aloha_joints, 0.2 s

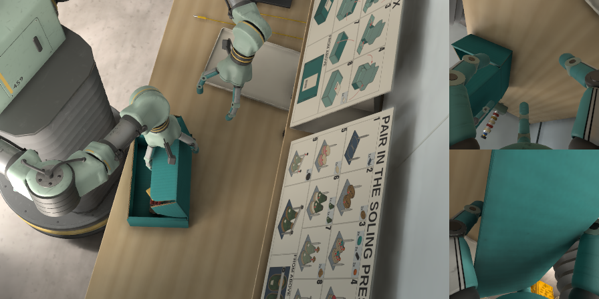R joints 101 5 -102 97 -114 89 42, 471 67 158, 13 5 -99, -91 -39 -14, 117, tips 0 -68 148, 61 34 148, -54 30 148. L joints 93 55 -97 91 -91 88 83, 510 262 153, -5 -43 -90, 22 88 -43, 111, tips 0 64 147, 54 -31 147, -55 -32 147. Torso joints 338. Base. Camera 842 -336 1593, -16 31 -94, 84 54 4
[1.619, 0.957, -1.688, 1.586, -1.596, 1.531, 1.443, 0.78, 0.000, 0.064, 0.147, 0.054, -0.031, 0.147, -0.055, -0.032, 0.147, 1.771, 0.090, -1.788, 1.686, -1.988, 1.545, 0.730, 0.82, 0.000, -0.068, 0.148, 0.061, 0.034, 0.148, -0.054, 0.030, 0.148, 0.338, 0.000, 0.000, 0.000]

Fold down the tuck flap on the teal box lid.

[1.620, 0.957, -1.688, 1.586, -1.596, 1.532, 1.444, 0.78, 0.000, 0.064, 0.147, 0.055, -0.031, 0.146, -0.055, -0.032, 0.147, 1.779, 0.101, -1.782, 1.696, -1.973, 1.555, 0.721, 0.76, -0.001, -0.066, 0.148, 0.053, 0.031, 0.148, -0.050, 0.028, 0.147, 0.338, 0.000, 0.000, 0.000]
